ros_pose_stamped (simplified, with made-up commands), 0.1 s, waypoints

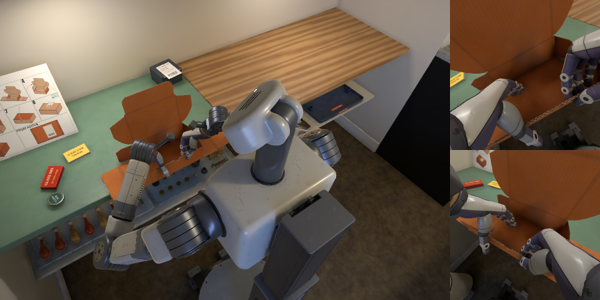R 454 10 910, -26 44 -86, 96 17 -21, 0, tips 16 42 123, 21 54 125, 4 54 124, -12 53 121, -28 53 109. L 487 107 881, -20 -25 -95, -98 6 19, 96, tips 15 14 122, 21 -106 124, 5 -103 126, -12 -106 121, -28 -103 103. Base. Camera -242 343 1873, 51 -38 -77, -57 -82 3
right_pose: {position: {x: 0.4544, y: 0.0104, z: 0.9102}, orientation: {x: -0.641, y: -0.720, z: -0.081, w: 0.253}}
right_gripper: {position: 0.0000}
right_thumb: {thumb_x: 0.0156, thumb_y: 0.0419, thumb_z: 0.1234}
right_index: {index_x: 0.0213, index_y: 0.0541, index_z: 0.1249}
right_middle: {middle_x: 0.0036, middle_y: 0.0544, middle_z: 0.1240}
right_ring: {ring_x: -0.0120, ring_y: 0.0526, ring_z: 0.1209}
right_little: {little_x: -0.0277, little_y: 0.0528, little_z: 0.1094}
left_pose: {position: {x: 0.4867, y: 0.1070, z: 0.8812}, orientation: {x: 0.686, y: -0.709, z: 0.023, w: 0.160}}
left_gripper: {position: 0.0960}
left_thumb: {thumb_x: 0.0155, thumb_y: 0.0138, thumb_z: 0.1222}
left_index: {index_x: 0.0207, index_y: -0.1056, index_z: 0.1238}
left_middle: {middle_x: 0.0050, middle_y: -0.1030, middle_z: 0.1255}
left_ring: {ring_x: -0.0115, ring_y: -0.1059, ring_z: 0.1213}
left_little: {little_x: -0.0277, little_y: -0.1035, little_z: 0.1027}
base: {forward: 0.0000, left: 0.0000, turn_left: 0.000}

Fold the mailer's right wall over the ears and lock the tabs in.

right_pose: {position: {x: 0.4537, y: 0.0105, z: 0.9075}, orientation: {x: -0.643, y: -0.717, z: -0.078, w: 0.255}}
right_gripper: {position: 0.0008}
right_thumb: {thumb_x: 0.0198, thumb_y: 0.0790, thumb_z: 0.1013}
right_index: {index_x: 0.0192, index_y: 0.0306, index_z: 0.1123}
right_middle: {middle_x: 0.0041, middle_y: 0.0470, middle_z: 0.1207}
right_ring: {ring_x: -0.0118, ring_y: 0.0486, ring_z: 0.1194}
left_pose: {position: {x: 0.4867, y: 0.1079, z: 0.8671}, orientation: {x: 0.687, y: -0.708, z: 0.017, w: 0.165}}
left_thumb: {thumb_x: 0.0148, thumb_y: 0.0133, thumb_z: 0.1224}
left_index: {index_x: 0.0207, index_y: -0.1057, index_z: 0.1238}
left_middle: {middle_x: 0.0042, middle_y: -0.1059, middle_z: 0.1256}
left_ring: {ring_x: -0.0121, ring_y: -0.1068, ring_z: 0.1213}
left_little: {little_x: -0.0279, little_y: -0.1046, little_z: 0.1018}
base: {forward: -0.0009, left: 0.0000, turn_left: 0.000}
